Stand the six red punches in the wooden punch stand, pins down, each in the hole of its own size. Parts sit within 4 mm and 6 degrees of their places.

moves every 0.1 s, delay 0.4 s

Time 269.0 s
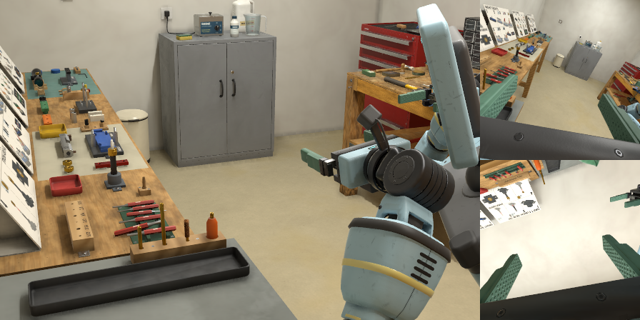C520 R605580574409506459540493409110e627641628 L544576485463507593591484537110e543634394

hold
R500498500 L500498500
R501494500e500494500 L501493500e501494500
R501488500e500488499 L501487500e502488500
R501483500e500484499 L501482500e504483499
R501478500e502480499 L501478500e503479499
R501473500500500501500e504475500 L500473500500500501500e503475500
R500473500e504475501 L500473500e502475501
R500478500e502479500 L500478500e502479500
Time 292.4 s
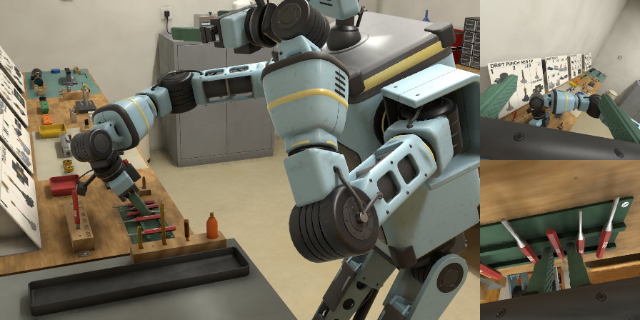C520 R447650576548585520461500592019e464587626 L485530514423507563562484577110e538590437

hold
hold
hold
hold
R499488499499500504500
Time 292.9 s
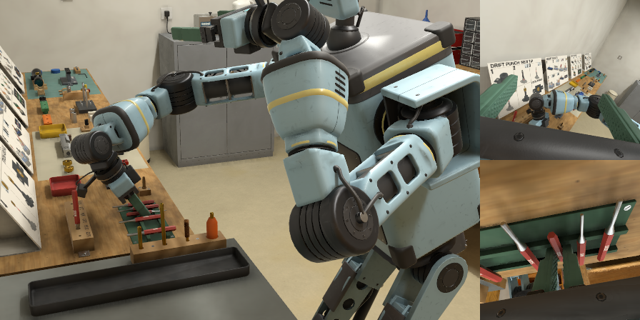C520 R447650576548586520461500592009e464587626 L485530514423507563562484577110e538590437

R497476498497500510500
R490469494492500522500e502473530
R483469489487501534500e504471536
R475472482483501542500e507476536
R471478478482501544500
R470482477483501542500
R470485477484501539500e504498514
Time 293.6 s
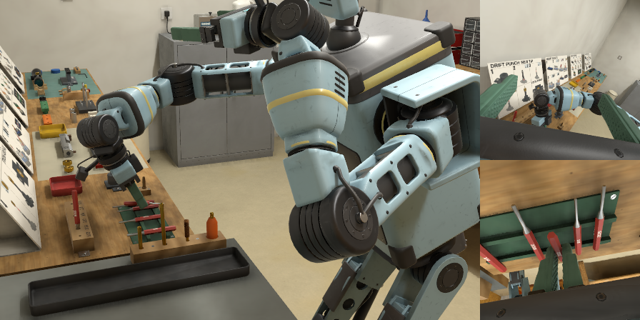C520 R445642575532593515461499592008e464580633 L485530514423507563562484577110e538590437

R469487477484500537500e502503507
R466489478485500535500e501512502
R465491480486501532500e500519497
R467497483491500521500e498515492
R470504488496500509500e497510489
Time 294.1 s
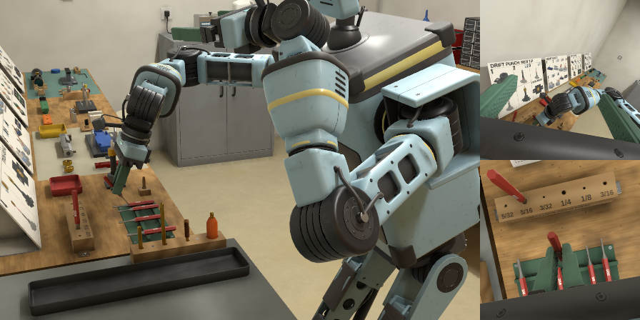C520 R430630564458590486465498594008e467573646 L485530514423507563562484577110e538590437

R478509492499500503500e497507490
R487512496
R495511499
hold
hold
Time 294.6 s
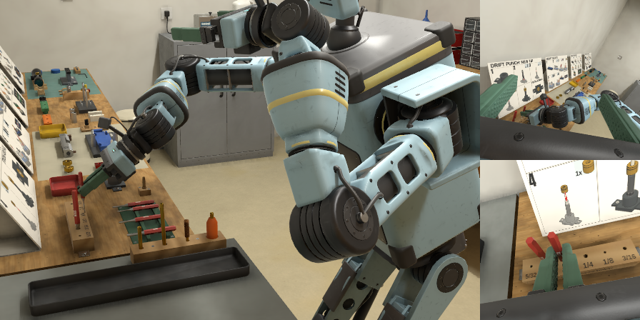C520 R413627554424558472465500594008e466580644 L485530514423507563562484577110e538590437

hold
R501501501
R502501502
R502502503
R500503502
R498505500
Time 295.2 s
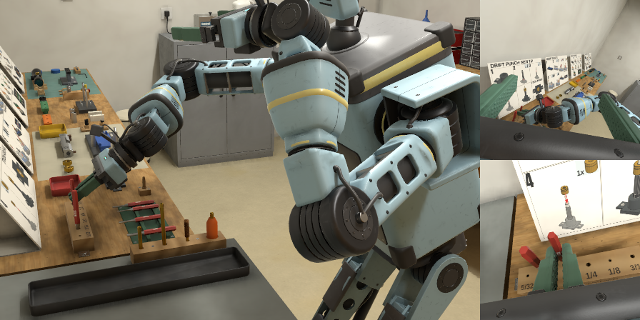C520 R409630553423557472465500594008e466582642 L485530514423507563562484577110e538590437

R498506499
R500506499
R500506500
R500506500
R500505500
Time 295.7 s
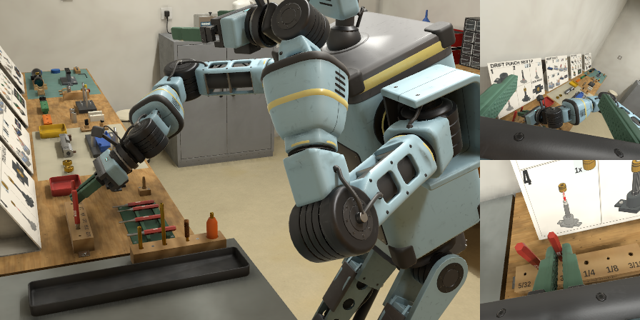C520 R409631554423557472466500594008e466582643 L485530514423507563562484577110e538590437

R500505501
R500506501
R500506500
R500506500
R500505500
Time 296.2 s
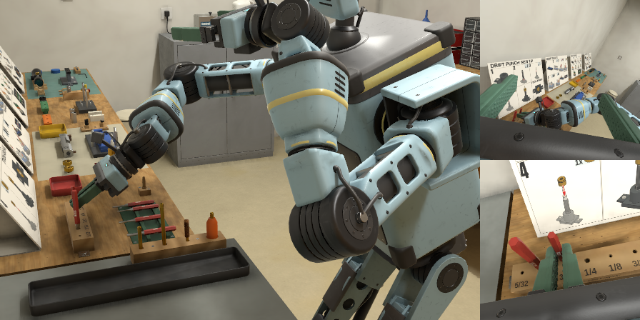C520 R409634554423558472466500594008e466584642 L485530514423507563562484577110e538590437

R500504501
hold
hold
R500502500500500500511
hold
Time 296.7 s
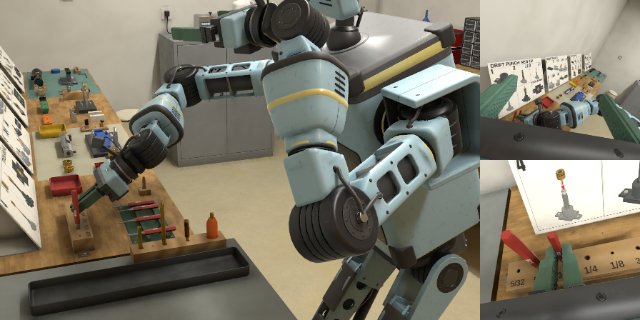C520 R409637554423557472466500594008e466586642 L485530514423507563562484577110e538590437

hold
hold
hold
hold
R513492506501500500500
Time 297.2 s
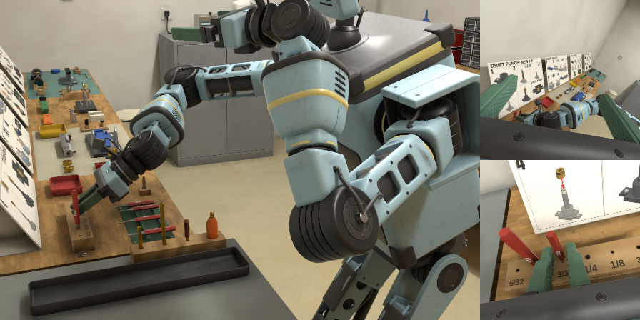C520 R409638554423557472465500594019e467587642 L485530514423507563562484577110e538590437

R525485511505497501500
R528484514518487505500e503480516
R525489515531477509500e502473513
R521492515537472511500e502471511
R518496515538470511505e502472507
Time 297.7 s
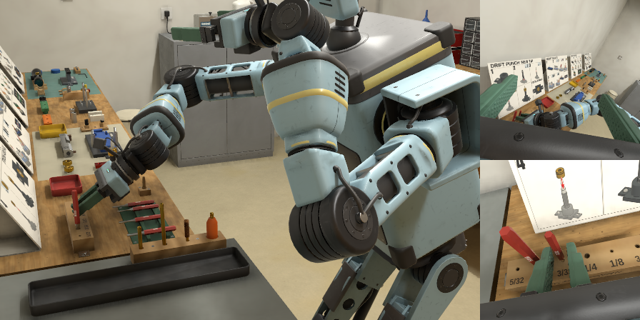C520 R411637555423557472465499594019e467586643 L485530514423507563562484577110e538590437

R515497514538470511500e502472506
R515499514537470511500e503474504
R514499513537470511500e503474502
R513499513537469510500e504474502
R513500513537469510500e505484507
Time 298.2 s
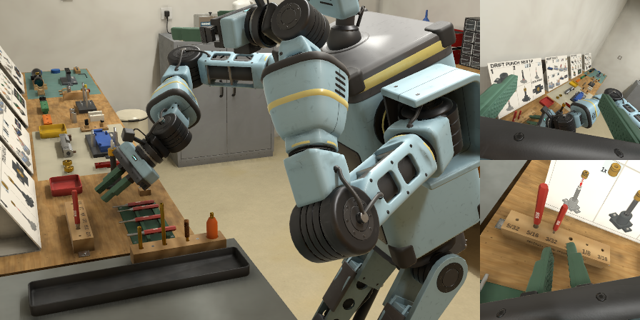C520 R424631562425560473438449559022e468573650 L485530514423507563562484577110e538590437

R513499514536469510500e506495512
R513500514535468510500e506495511
R513501514535467510500e507495513
R513497513534467510500e508497514
R514498514534468510500e508503516
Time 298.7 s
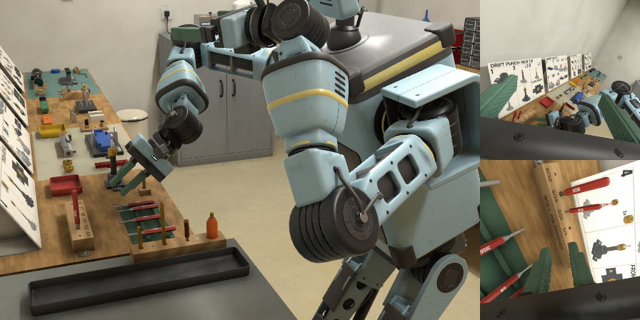C520 R432631569428564474441423475024e470561652 L485530514423507563562484577110e538589437

R517507516534468509500e508513520
R515503516532467509500e511512521
R513514515527472507500e508515515
R509521511520479506500e505520512
R505516506511488503500e503515506
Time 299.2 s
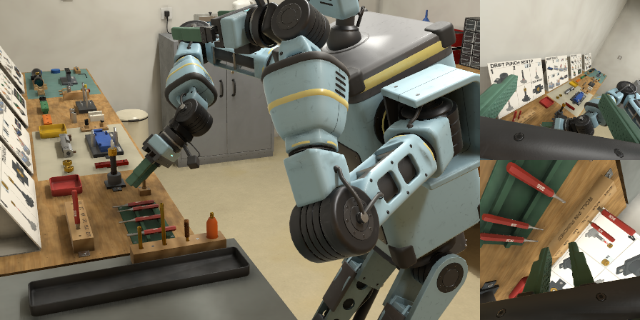C520 R440631577431568475490457410024e474560660 L485531514423507563562484577110e538590437

R501506502
hold
hold
R497510497500500501494e497512496
R494520495e495521493
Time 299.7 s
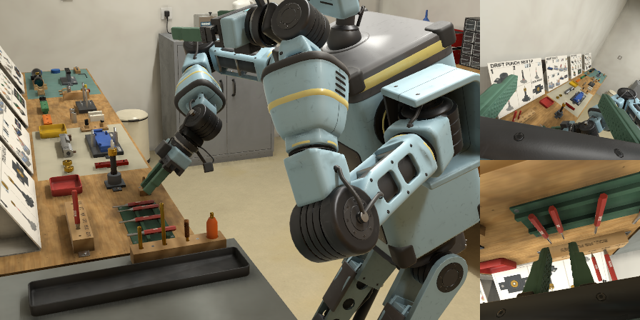C520 R445637584434571476534499406024e478568667 L485530514423507563562484577110e538589437

R495524495499501501500e494518492
R497519497
R499515499
R500512500
R500506500
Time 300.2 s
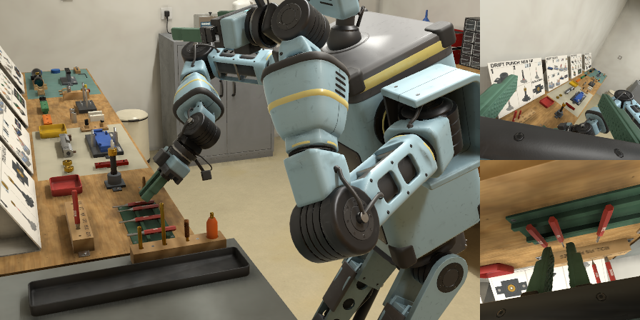C520 R444643582433571476534500406018e477573666 L485530514423507563562484577110e538590437

hold
R500500500
R500500500500500500482
hold
hold
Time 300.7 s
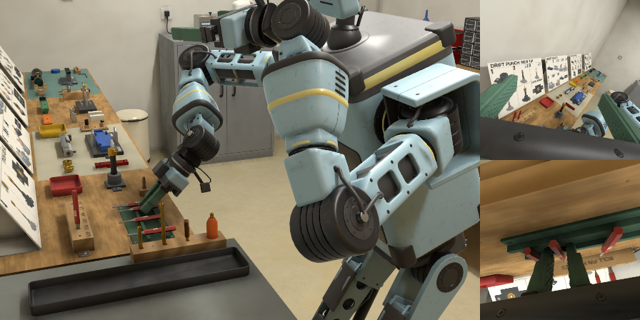C520 R443649582433570476534499406018e475577664 L485530514423507563562484577110e538589437

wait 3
R500487500496504499500
R499475500490511496500
R496470499480521492500
R492472498472530489500
R489477498468534488500
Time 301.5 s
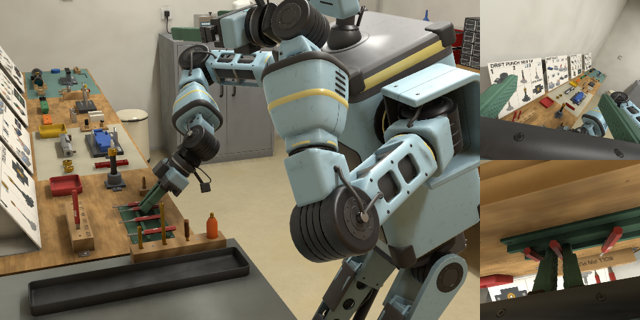C520 R443649582433570476533499406009e475577664 L485530514423507563562484577110e538589437

R487481497468535488500e501501502
R485485496468535488500e499502499
R484487495467535488500e499504499
R483490496467535487500
R483491496467535487500
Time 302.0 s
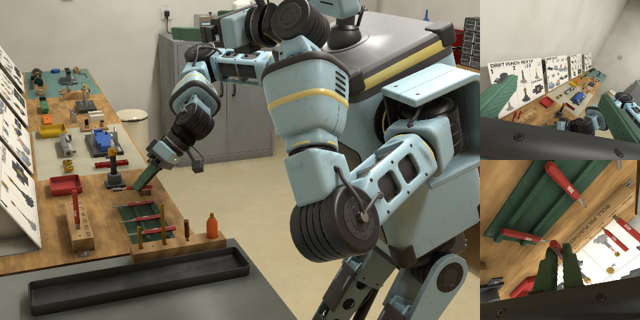C520 R440635581433570476483454413009e478576668 L485530514423507563562484577110e538589437

R483492496467535488500
R483492496468535488500
R482492495468535488500e497506495
R481492495467535488500e497505494
R480493494467535488500e496507493
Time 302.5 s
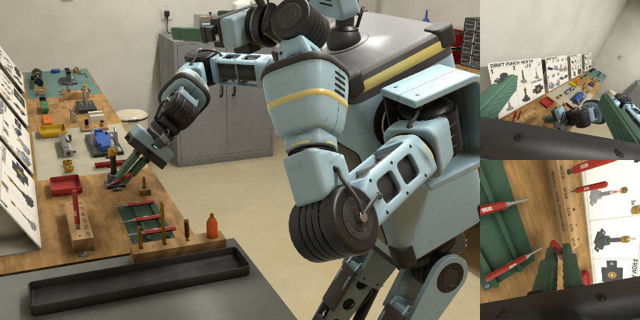C520 R431628579434571476431430482009e478578667 L485530514423507563562484577110e538590437

R478494494468535487500e495509491
R475495492468535487500e494510488
R472496491469533489500e493510485
R471501490479523493500
R471504490491511497500
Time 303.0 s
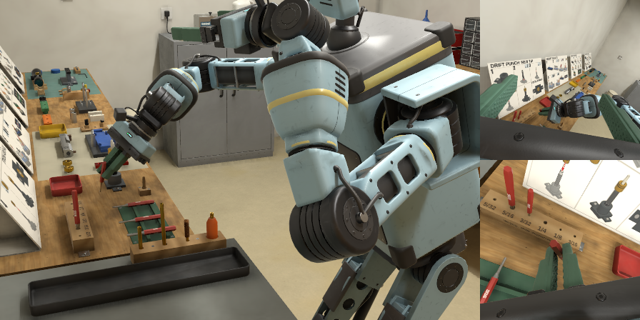C520 R420624576434571475434461565009e476582665 L485530514423507563562484577110e538590437

R478507492497503499500
R488511495
R496509498
hold
hold
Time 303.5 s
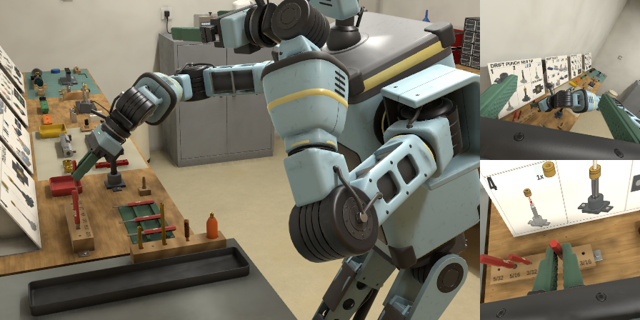C520 R405624571434571476465500594009e472587656 L485530514423507563562484577110e538590437

hold
R500501501
R501502502
R502504502
R501504501
R499505500
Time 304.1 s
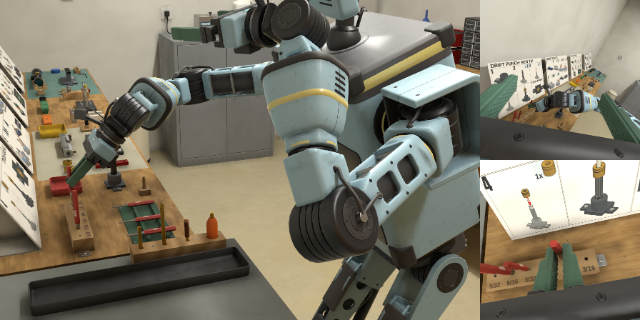C520 R403627570434571475465500594009e471589654 L485530514423507563562484577110e538590437

R498505499
R498506499
R499506500
R500506500
R500506500
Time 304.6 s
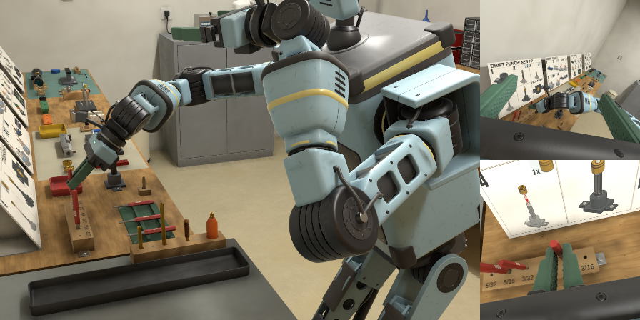C520 R404629571434571475465500594009e472590654 L485530514423507563562484577110e538590437

R500506500
R500505500
R500505500
R500506500
R500506500
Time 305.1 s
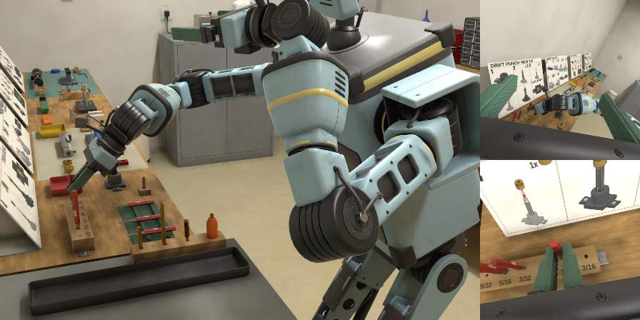C520 R403633571434571475465500594009e472591654 L485530514423507563562484577110e538590437

R500504500
hold
hold
R500502500500500499511
hold
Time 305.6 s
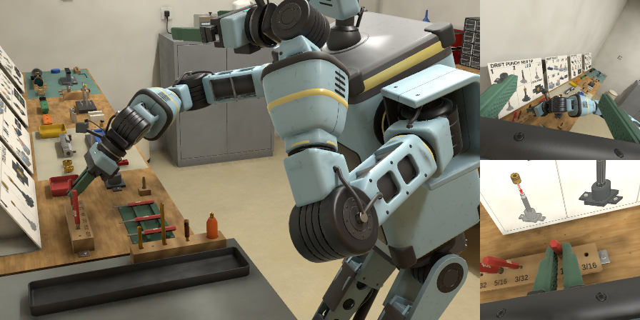C520 R403635571434571475465500594009e472593654 L485530514423507563562484577110e538590437

hold
hold
R500499500
hold
R500499500
R510494504501500501500
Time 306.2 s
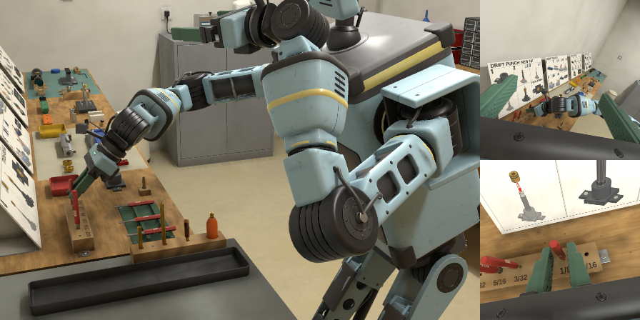C520 R403636571435571475465500594020e472593654 L485530514423507563562484577110e538590437

R522487509502498502500
R527486512512487505500
R525489512524474509500
R522493510531466511500e505481515
R518496509532465512510e505482513
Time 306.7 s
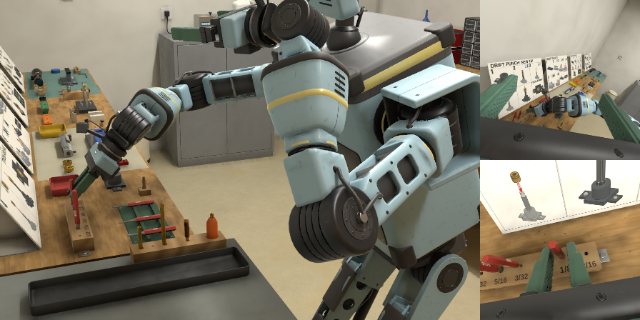C520 R405635571434571475465500594020e473592655 L485530514423507563562484577110e538590437

R516498508532465512500e505485511
R516500508532465512500e505487510
R515500508532465512500
R514500508532465512500
R514500508532465512500
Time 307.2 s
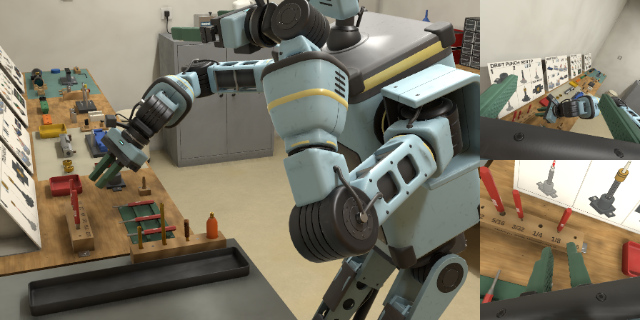C520 R418629577434571475432458560025e476585664 L485530514423507563562484577110e538590437

R514501508532465513500
R514501508532465513500
R514501508532465512500
R515501508532465512500e505488507
R516502509532465512500
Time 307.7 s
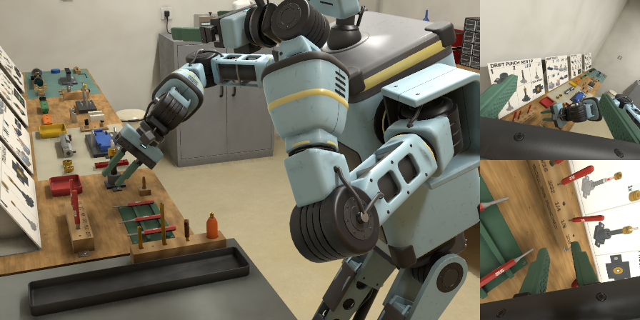C520 R426629581434571475433429476030e479579669 L485530514423507563562484577110e538590437

R516504510532466512500
R517506510532466512500
R514514509527471510500
R510521506520479508500
R505518503511488505500
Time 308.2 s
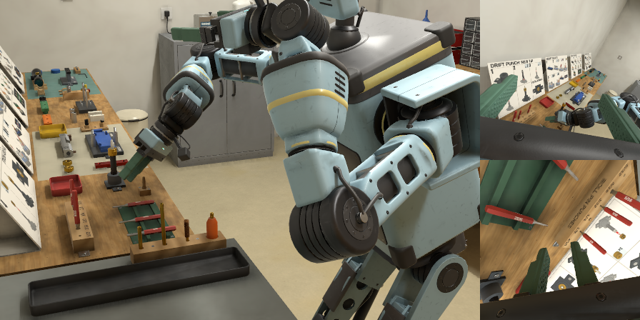C520 R434630586434571475487456411030e482574673 L485530514423507563562484577110e538590437

R502507500504495502500
hold
hold
R497510498500501500494
R494521495499501500500
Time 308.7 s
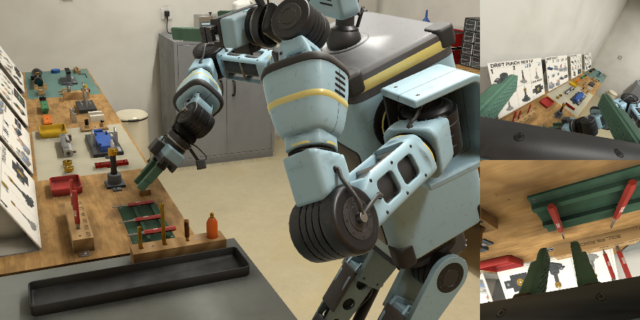C520 R440638589433570475534499406030e484574675 L485530514423507563562484577110e538590437

R494523495e492506491
R497519497
R499515499
R500512500
R500506500
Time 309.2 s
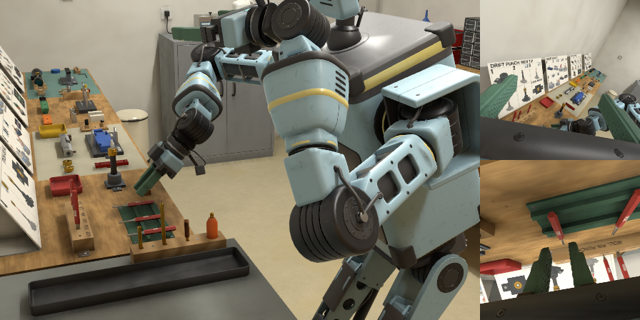C520 R439642588433570475534500406024e482576673 L485530514423507563562484577110e538590437

hold
hold
R500500500500500500476
hold
hold
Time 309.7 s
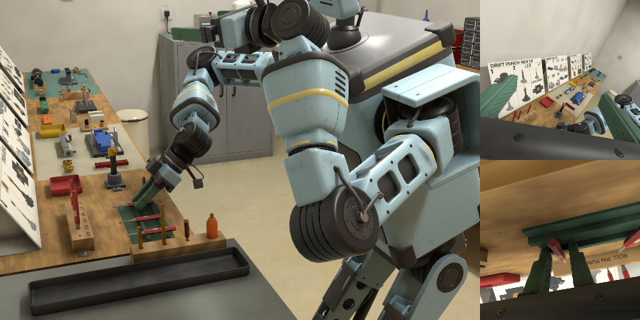C520 R438650588433570475534499406024e480579671 L485530514423507563562484577110e538590437

hold
hold
hold
R500487500497504499500
R499473498492509497500
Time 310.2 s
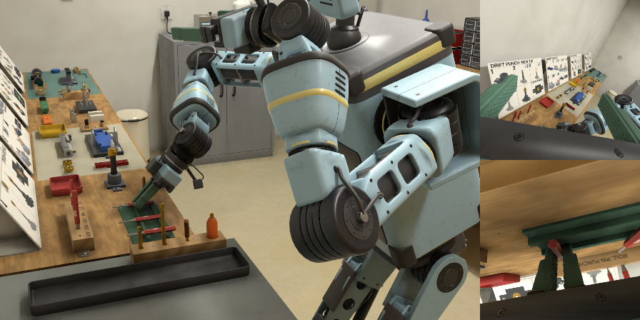C520 R438650588433570475534499406009e480579671 L485530514423507563562484577110e538590437

R498466491482519493500
R497467485472529489500
R496474478468534488500e489498485
R494482473467535487500
R493488471467536487500
R494492472467536487500
R495494473467536488500
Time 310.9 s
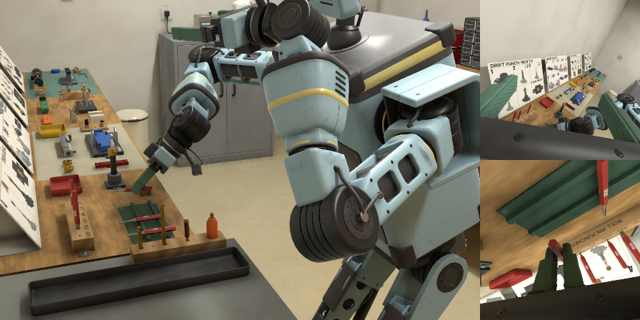C520 R438637584433570475507472404009e481577671 L485530514423507563562484577110e538590437

R495494473466536488500e489513477
R495493473466536487500
R495493473467535487500
R495494473467535487500
R494493472466536488500
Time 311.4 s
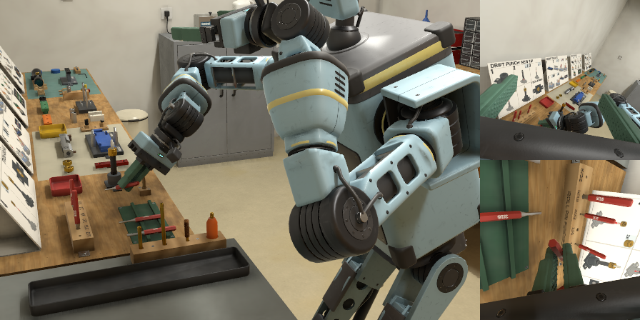C520 R434630569434571475444431455009e473581659 L485530514423507563562484577110e538590437

R493493471466536488500e494518470
R490493470467536488500
R483494468467535487500
R477496468469533488500
R472500475480522492500
